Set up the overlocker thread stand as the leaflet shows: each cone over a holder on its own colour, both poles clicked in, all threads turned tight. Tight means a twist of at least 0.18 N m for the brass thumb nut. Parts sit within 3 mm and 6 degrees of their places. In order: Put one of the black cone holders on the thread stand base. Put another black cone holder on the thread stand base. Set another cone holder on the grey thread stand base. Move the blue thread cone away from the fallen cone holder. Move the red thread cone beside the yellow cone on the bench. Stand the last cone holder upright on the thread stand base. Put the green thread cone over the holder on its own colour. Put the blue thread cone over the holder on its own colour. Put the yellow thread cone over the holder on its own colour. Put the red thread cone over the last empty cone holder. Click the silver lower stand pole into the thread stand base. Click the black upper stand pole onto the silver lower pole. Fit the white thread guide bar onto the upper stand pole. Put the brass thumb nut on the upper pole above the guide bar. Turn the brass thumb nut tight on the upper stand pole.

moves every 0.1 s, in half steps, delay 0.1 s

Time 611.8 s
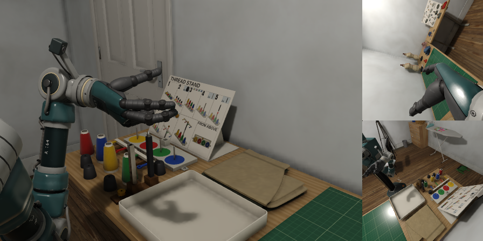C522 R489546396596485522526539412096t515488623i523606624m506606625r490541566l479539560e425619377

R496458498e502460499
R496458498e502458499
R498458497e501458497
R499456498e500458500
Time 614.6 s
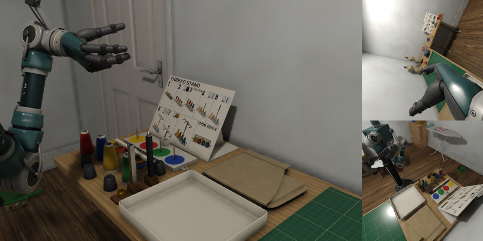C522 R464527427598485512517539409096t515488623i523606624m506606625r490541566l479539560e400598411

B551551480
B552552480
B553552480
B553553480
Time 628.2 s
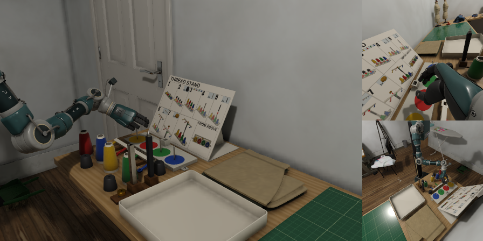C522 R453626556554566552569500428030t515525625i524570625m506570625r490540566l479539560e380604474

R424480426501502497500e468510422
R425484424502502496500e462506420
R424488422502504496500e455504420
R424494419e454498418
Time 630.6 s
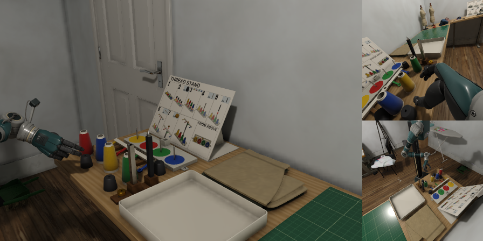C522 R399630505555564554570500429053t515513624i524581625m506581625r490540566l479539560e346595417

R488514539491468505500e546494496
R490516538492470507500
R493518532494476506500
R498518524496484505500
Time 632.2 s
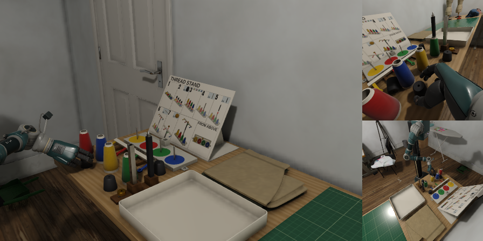C522 R400649523535570562587500450049t515515624i524579625m506579625r490540566l479539560e358600426

R500508504t500505500i500495500m500495500
Rt500504500i500495500m500495500
Rt500504500i500495500m500495500
R498500501t500499500i500495500m500500499
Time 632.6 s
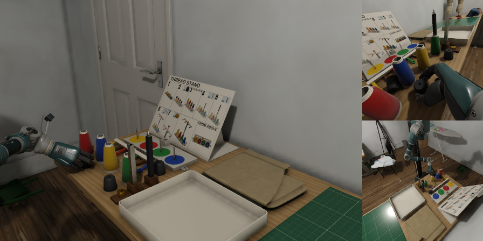C522 R400651524535570562587500450038t515520625i524573625m506574626r490540566l479539560e357601427

Ri500495500
Rt500509498i500497499m500495498l500500499
R497498499t501518496i499495498m500492498r500500497l500500497
R495484496t500513498i499498499m500495500
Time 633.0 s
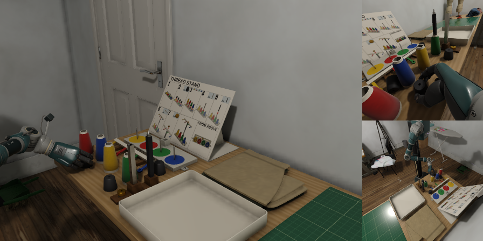C522 R400651524535570562587500450036t515520624i524570625m506572624r490540566l479539559e357601427

R495466491t501513498i499495499m500494499r500500497l501500497
R494440485t501514497i499493499m500492498r500500497l501501498e511484475
R496416481498498501500t501515497l501501498e515480470
R507400489i499492498m499491497r500500497l500500498e522482478
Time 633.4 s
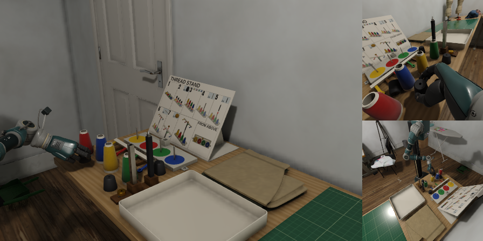C522 R399641521535570562587500451035t515522624i523571625m507573625r490540561l479540556e358599425

R521396499t501518496i499491498m499490497l500500498e529490494
R537398515t501520495i499490498m499489497r500501497l500500498e540500516
R550406529497498499500t502521495m500489497l500501498e548510534
R560416539r500501498l500501498e557514552
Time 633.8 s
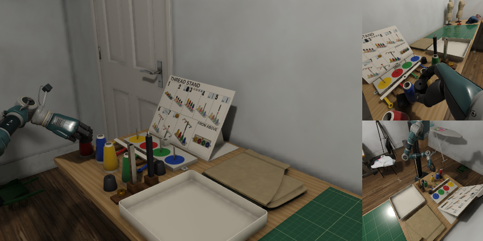C522 R405620522534571562588500452034t515522624i523570625m506572625r490541558l479540553e364597423

R569426545r500501498e563514563
R575440553500500500500e565508571
R580456557498498501500e563504572
R586478558t501521495r499502499l500501499e556498567
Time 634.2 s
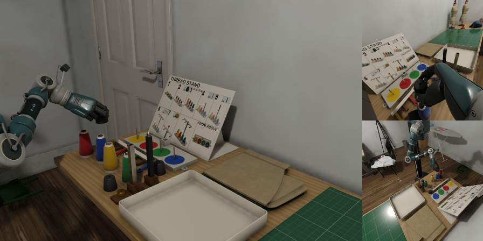C522 R421606533533572561588500453034t516522624i524570625m506572625r490542556l478541551e376600437

R588498559500498500500e549496559
R584522560500498500500e538494552
R579542555e527494546
R574558551500498500500e521496543
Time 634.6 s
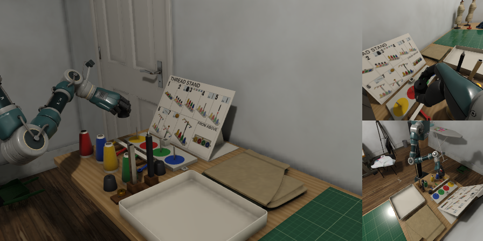C522 R439608546531573561589500454034t516522624i524570625m506572625r490543556l478542551e387599450

R570564547498498501500e518498543
R563566544e515498545
R553562538e510498541
R534552526499498498500
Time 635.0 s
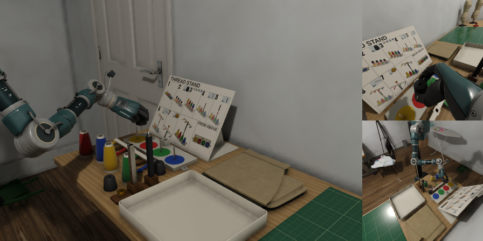C522 R454621556530574560589500455034t516522624i524570625m506572625r490543556l478542551e391599460

R518538515
R505522504
hold
hold
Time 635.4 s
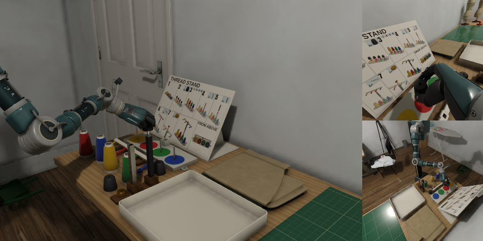C522 R459628559530574560590500456034t516522624i524570625m506572625r490543556l478542551e391599465

hold
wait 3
R496498498
hold
hold
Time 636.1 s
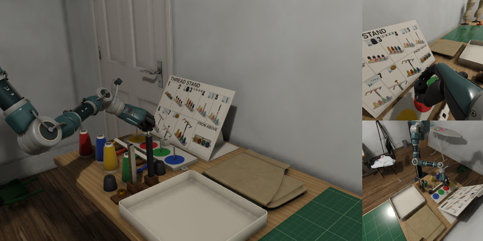C522 R458628559530574560590500456034t516522624i524570625m506572625r490543556l478542551e391599465

Rt500521494m500489496
hold
R498498501
R498498504497500499500
R499500505495500499500
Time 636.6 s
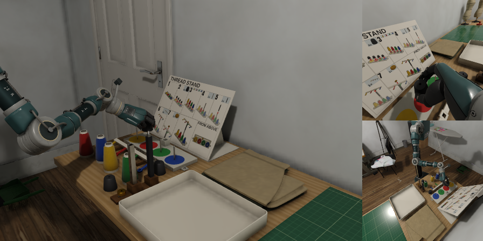C522 R458628559530574560590500456034t515522624i524570625m506572625r490543556l478542551e391599465

R498502504
R497512499
R497524499
R497542499
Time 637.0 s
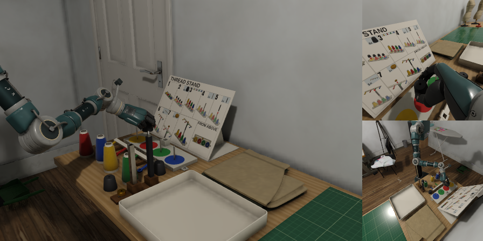C522 R458630560531575558590498456034t515522624i524570625m506572625r490543556l478542551e391599466

R496558500
R496564500e491506508
R497556499
R497540499
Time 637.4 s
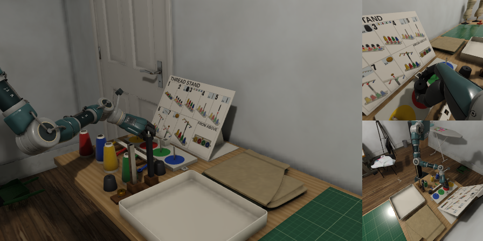C522 R458641560531575558590498456034t515522624i524570625m506572625r490543556l478542551e388600467

R497524499
R497510499t501511498i499495499m500494498
Rt501500500i500499500m500499500
R497500499500498500500t500499500i500501500m500501500
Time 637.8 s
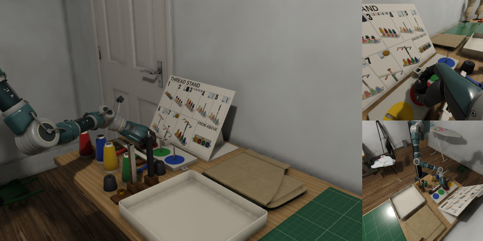C522 R458647560531575559590498456035t515522624i524570625m506572625r490543556l478542551e387601469

Rt499499500i500502500m500502500
R497498499t499498500i500502500m500502500
Rt499498500i500503500m500503500
Rt500496500i500505500m500504500r500498504l500498503
Rt500497500l500499503
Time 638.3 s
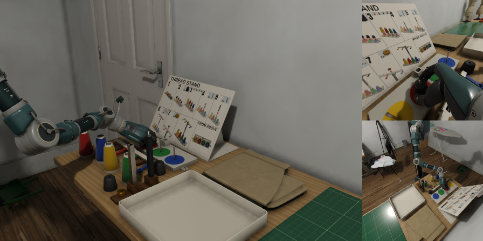C522 R458647560530575559590498456041t515519624i524573626m506575625r490543556l478542551e387601468

Rm500501500r500498507l501498506
R499496498r500500504l501499503
Rr500500504
Rl500500502
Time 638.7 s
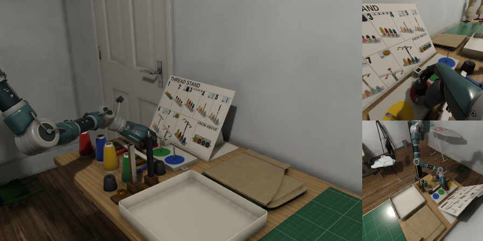C522 R458647560530575559590498456047t515516624i524578626m507578625r490541562l478540556e387601468

Rr500500502
Rr500500502
R497496499t500497500i500503500m500503500l500500502
R497480499r500499501
R497460495500502500500
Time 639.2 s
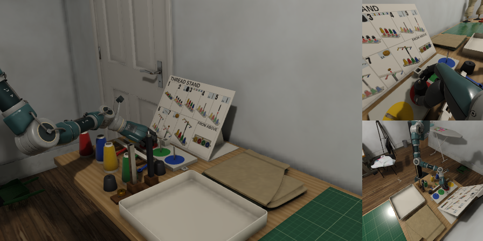C522 R458647560530575559590498456048t515515624i524578626m507578625r490541565l478540558e387601468

R492434486500504500500l501499501e510492482
R486416473502508499500e510492473
R477412453503512498500e503496459
R467420433503512498500e495498445
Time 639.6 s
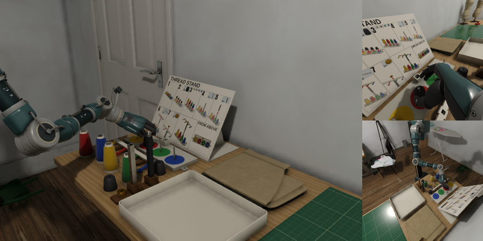C522 R457634557532575558589498454053t515513624i524580626m507581625r490540566l479539560e389600464

R460438417502512499500e486498429
R456456405502512499500e476498421
R453476400502514499500e466496415
R451488397503514498500e460492412
